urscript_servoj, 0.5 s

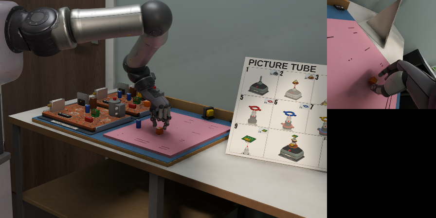R joints 127 70 22 116 69 89 -24, 349 -384 53, -1 0 -100, -35 -94 0, 14, tips 13 21 105, 12 59 106, 6 36 62, -8 33 55. Torso joints 743. Base. Camera -1088 -855 550, 91 29 -28, 31 -95 3
servoj([2.2194, 1.2254, 0.3765, 2.0282, 1.2048, 1.5523, -0.4247])
rq_move(210)
set_thumb([0.013, 0.021, 0.105])
set_index([0.012, 0.059, 0.106])
set_middle([0.006, 0.036, 0.062])
set_ring([-0.008, 0.033, 0.055])
set_torso([0.743])
set_base([0.000, 0.000, 0.0000])

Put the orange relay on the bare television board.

servoj([2.1641, 1.1946, 0.3836, 2.0031, 1.2052, 1.5074, -0.4018])
rq_move(209)
set_index([0.013, 0.059, 0.105])
set_middle([0.006, 0.036, 0.061])
set_ring([-0.008, 0.034, 0.054])
set_base([0.000, 0.000, 0.0001])
